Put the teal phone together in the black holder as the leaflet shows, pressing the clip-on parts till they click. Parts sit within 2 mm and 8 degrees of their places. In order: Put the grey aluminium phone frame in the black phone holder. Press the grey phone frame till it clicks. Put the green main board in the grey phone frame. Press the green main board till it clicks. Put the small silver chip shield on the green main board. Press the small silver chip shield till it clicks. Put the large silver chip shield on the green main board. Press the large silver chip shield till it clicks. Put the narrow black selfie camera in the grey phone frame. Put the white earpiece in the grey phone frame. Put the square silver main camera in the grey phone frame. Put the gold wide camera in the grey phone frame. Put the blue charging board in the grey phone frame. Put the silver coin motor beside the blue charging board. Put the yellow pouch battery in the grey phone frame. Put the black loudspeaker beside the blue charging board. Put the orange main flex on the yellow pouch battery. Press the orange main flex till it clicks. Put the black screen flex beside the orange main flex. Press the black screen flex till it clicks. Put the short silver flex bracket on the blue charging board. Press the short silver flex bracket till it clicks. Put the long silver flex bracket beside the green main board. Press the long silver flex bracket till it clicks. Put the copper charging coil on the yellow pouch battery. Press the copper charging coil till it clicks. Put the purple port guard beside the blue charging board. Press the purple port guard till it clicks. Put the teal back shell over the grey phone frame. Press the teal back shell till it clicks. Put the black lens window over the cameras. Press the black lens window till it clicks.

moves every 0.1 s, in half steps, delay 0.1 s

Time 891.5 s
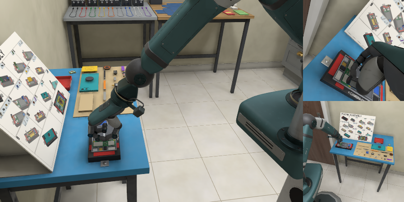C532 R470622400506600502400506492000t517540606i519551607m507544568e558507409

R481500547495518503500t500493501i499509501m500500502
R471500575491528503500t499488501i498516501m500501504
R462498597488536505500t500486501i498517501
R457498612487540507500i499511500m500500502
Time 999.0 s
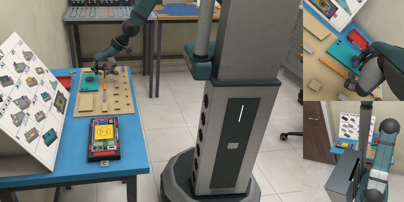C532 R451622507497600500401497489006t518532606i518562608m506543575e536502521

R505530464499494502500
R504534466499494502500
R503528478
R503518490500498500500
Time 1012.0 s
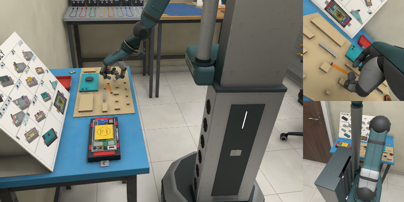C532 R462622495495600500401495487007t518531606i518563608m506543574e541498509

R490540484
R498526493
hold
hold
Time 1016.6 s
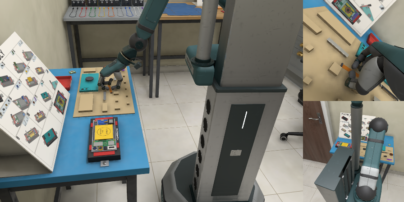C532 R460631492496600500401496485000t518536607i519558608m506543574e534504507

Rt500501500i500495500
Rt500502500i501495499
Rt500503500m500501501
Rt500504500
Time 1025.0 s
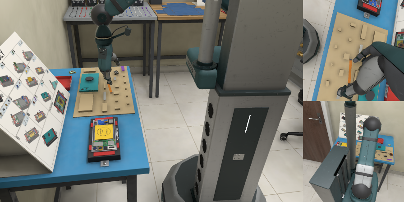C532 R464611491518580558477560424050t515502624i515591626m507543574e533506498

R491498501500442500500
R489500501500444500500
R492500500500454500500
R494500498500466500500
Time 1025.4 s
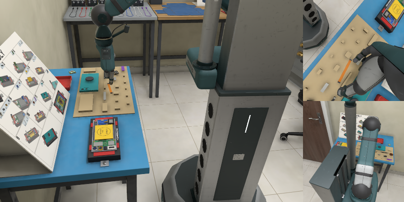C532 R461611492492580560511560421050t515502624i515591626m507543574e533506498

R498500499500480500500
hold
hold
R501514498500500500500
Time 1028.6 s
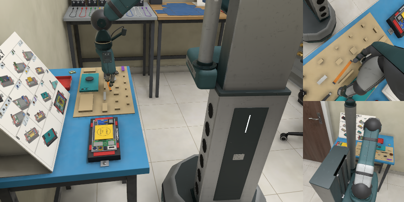C532 R459616495484580558522560423047t515504624i515588624m507543574e530508499

R503500499496532511500t500510484i501491486
R501502498495540515500t500509489i501491495
R501502496492548519500t501510496i501490499
R503502497490552520500t501510499i501488500
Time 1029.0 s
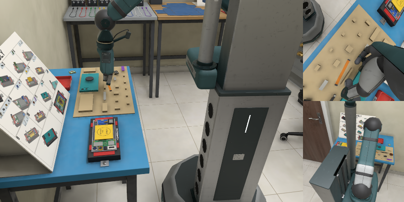C532 R459616495491580559497559419025t516518607i516573608m507543574e532507499

R503500497487552521500t501510500i500495500
R503500499485552521500i501495500
R501502498484552518500i501496500
R503502497482552517500t500496499i501498499
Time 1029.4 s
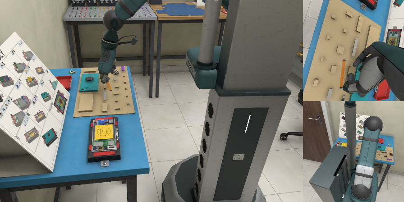C532 R460616494501585553457548423009t517529607i518564608m507543574e536503500

R503500497481550519500t500497499i500496499m500500498
R503500497480550519500t500502499i499499500m499500500
R503502497478550518500m500500501
R503502499476548518500t501504500i500501500m500500501
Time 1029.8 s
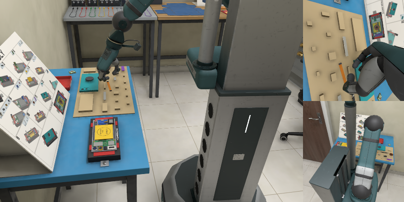C532 R460617493506592538426530440008t517529606i518561608m506543573e540500502

R504502499474548517500t500501499i500498499m500500499
R504502499471546518500t500501500i500501500m500501500
R504502499471546518500i500498500m500500499
R504502499470542516500i500501501m500500501
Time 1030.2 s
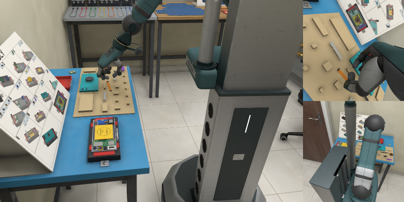C532 R461618492504598517406509466006t518531606i518562607m506544574e543497503

R504502499475534513500
R504502501480526511500i500501500
R502500501487514507500
hold
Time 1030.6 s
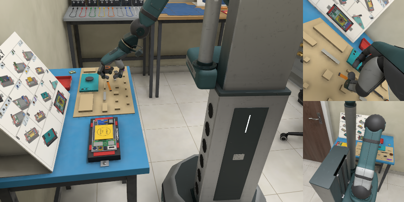C532 R461618491496600500401497489006t517532606i518562608m506543574e544496504

R500500500500500500500
hold
B501500501
B509500511
B523501528
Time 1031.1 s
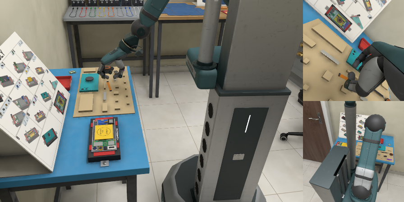C532 R461618491496600500401496489006t517532606i518562608m506543574e544496504

R500500500 B537501545
B545502552
B545502553
B537501545
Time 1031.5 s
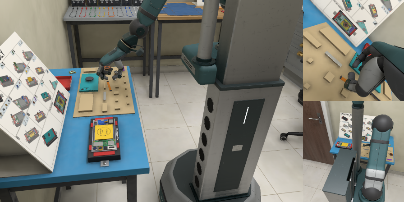C532 R461618489496600499403496475006t517532606i518562608m506543574e541496512

B523501527
R503500499
R503500499
R500500500
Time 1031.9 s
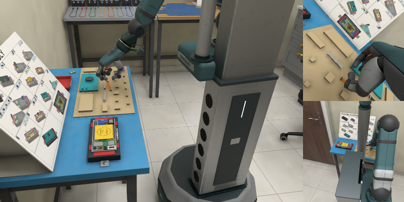C532 R460618488496600499405496469006t517532606i518562608m506543574e539496518

hold
hold
hold
R499520502
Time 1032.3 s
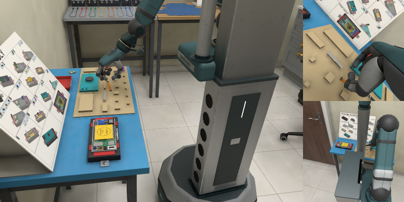C532 R460618488496600499405496469006t517532606i518562608m506543574e538496518

R498542506500502500500
R498556506
R498556506
R501542504
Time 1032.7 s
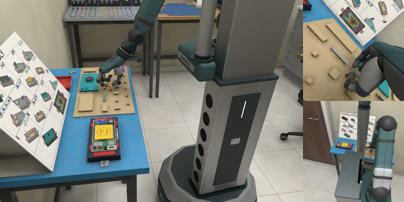C532 R460627489497600499405496470006t517532606i518562608m506543574e534500516

R499526502
hold
R500502500
hold
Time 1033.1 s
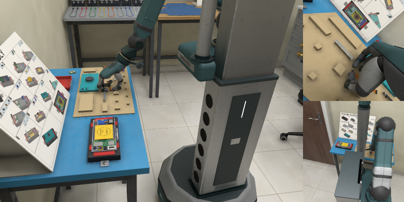C532 R460632489496600499405496470006t517532606i518562608m506543574e529504515

R499500502
hold
hold
hold
R499500502t500500501
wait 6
R500502500
Rt500505500i501495500
hold
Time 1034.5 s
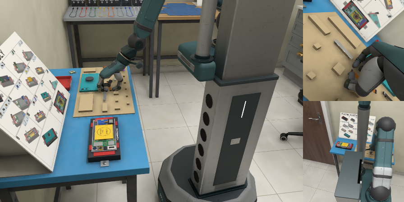C532 R460632490496600499405496470005t518532607i518562608m506543574e529504515

Ri500495500
Ri500495500
R501500498i500495500
Rt500497500i500499500
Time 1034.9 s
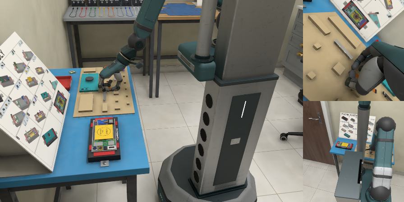C532 R460632490496600499405496470000t518536607i519556608m506543574e529504515

Rt500500498i500498498m500500499
Rt501502498i501498498m500500497
R500502500i501496498
Rt500503499m500500497
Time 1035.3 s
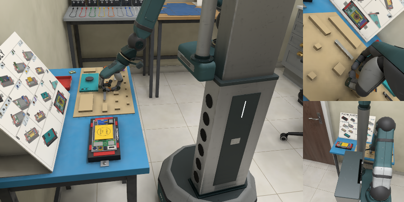C532 R460632489496600499405496470000t518535606i519555607m506543572e529504515

R500502500m500500497
Rm500500497
Rm500500497
hold
Rm500500497
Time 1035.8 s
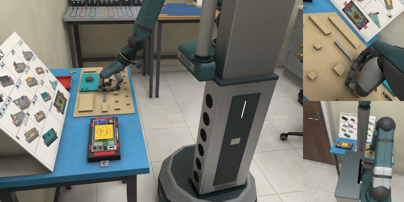C532 R460632489496600499405496470000t518535606i519555607m506543568e529504515

hold
hold
R500500500m500501499
R499498502
R499496502
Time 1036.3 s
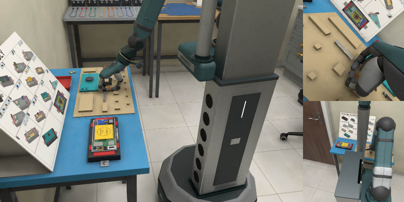C532 R460632489496600499405496470000t518535606i519555608m506544565e529504515

R500492500
R500478500
R500462500
R502442501
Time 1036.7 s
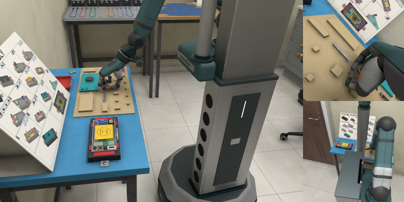C532 R459629489496600499405496470000t518535606i519555608m506544565e531503516

R502428501
R502430501
R499444502
R498468499
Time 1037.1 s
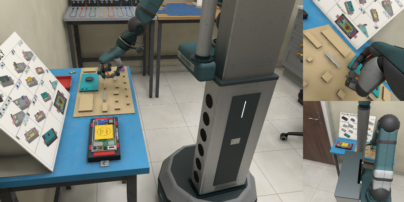C532 R460615490496600499405496470000t517535606i519554608m506544565e540495518

hold
R500500500
hold
R502500501498502499500
R500500500494508500500
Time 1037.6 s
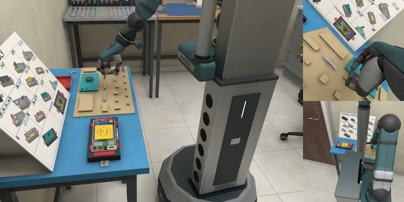C532 R460612490496600499405496470000t517535606i519554608m506544565e542494519

R499502502490514499500
R501504503484520497500
R501504503478528497500
R499504502473532498500
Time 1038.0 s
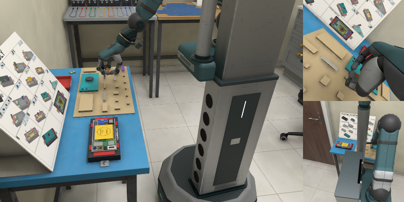C532 R460613489497600492402495480000t517535606i519554608m506544565e542494519

R501506504471534497500
R501506504471534497500
R501504503471532497500
R501504503475528499500
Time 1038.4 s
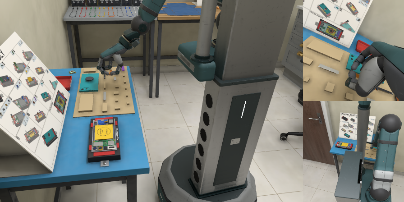C532 R460614489494596473400495505000t517535606i519554608m506544565e541494520

R501504503482520498500
R501504503490512499500
Rt501504499
R500500500
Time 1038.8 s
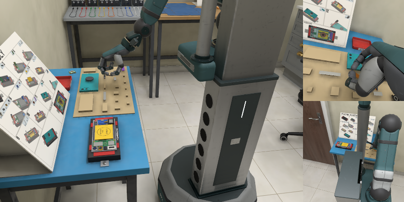C532 R460614489490591461402498521000t517535606i519554608m506544565e540495520

hold
hold
hold
B499500505
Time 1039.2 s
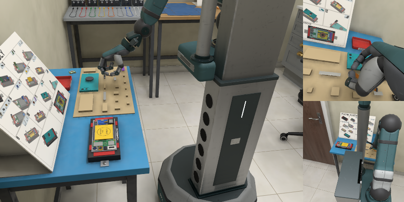C532 R460614489490591461402498521000t518535607i519555608m506544565e540495520

B497500519
B495500538
R501500496 B493500554
B492500560
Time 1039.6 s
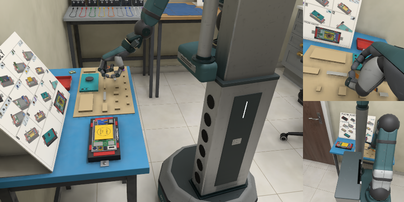C532 R462614482492591460401498516000t518535607i519555608m506544565e541495517

B493500555
B494500542
R499500502500500500500 B497500522
R499500502
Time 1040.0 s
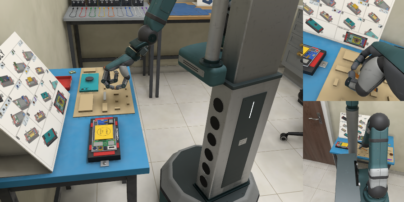C532 R470614460498591459400498501000t518535607i519555608m506544565e542495507

hold
R499498502
hold
hold
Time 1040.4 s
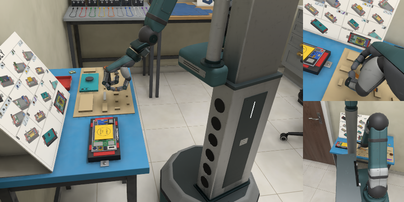C532 R470614459499591459400498500000t518535607i519555608m506544565e542495506

hold
hold
R487500481500498500500
R471500459500496500500
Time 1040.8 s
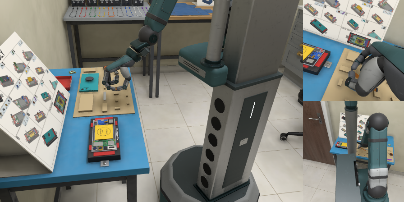C532 R470614459499591459400498500000t518535607i519555608m506544565e543495506

R451500437500494500500
R438498418500492500500
R429498405500492500500
R426498402499492502500
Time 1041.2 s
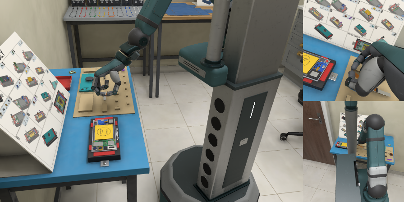C532 R461614447501591460400499496000t518535607i519555608m506544565e537500501

R436498415499494502500
R453498435499496502500
R475498465
R491498489
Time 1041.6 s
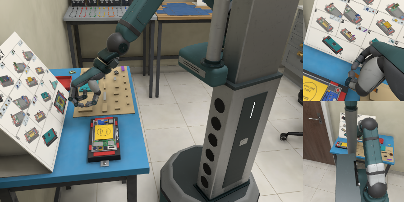C532 R447614429503592460400499491000t518535607i519555608m506544565e530510493

R500498500499500502500
hold
R500504500
R499520502501500498500
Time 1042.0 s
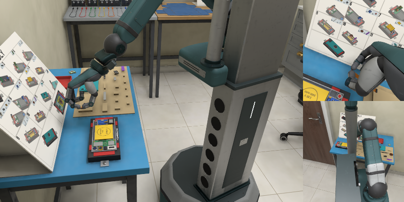C532 R446614428502591460401498490000t518535607i519555608m506544565e529511492

R499538502503500497500
R499540502
R499530502
R499518502
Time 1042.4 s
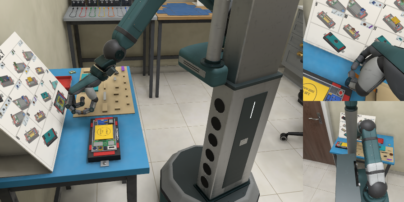C532 R446620428504592461400500490000t518535607i519555608m506544565e527514490

R501512503
R503506505
R504498508t501504497i500497499
R501488509
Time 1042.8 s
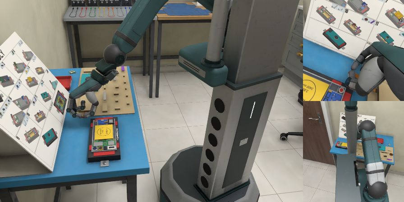C532 R446623428504592461400500490000t518535607i519555608m506544565e526516490

R499480510502500501500
R498478514
R498478514503500499500
R498478514503500499500
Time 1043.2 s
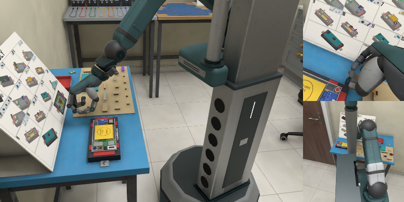C532 R446620431503592462400500490000t518535606i519555608m506544565e527513492

R497478516504500501500
R498480518
R498480520504500499500
R498484520
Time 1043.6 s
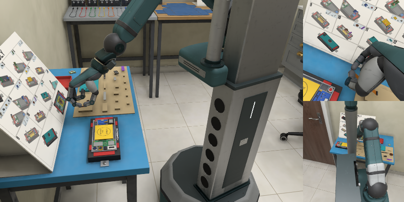C532 R446616434503593463400500490000t518535606i519555608m506544565e529510494

R496484520504500501500
R495486522504500501500
R495486524
R497488524504500499500
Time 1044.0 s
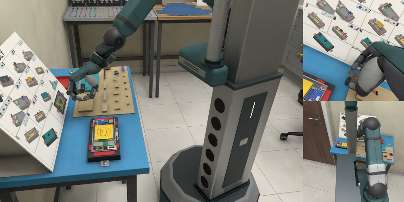C532 R445612438503594466400500490000t518535606i519555608m506544565e530508497

R497490524504500499500
R496494526504500501500
R496494526504500501500
R496494526504500499500
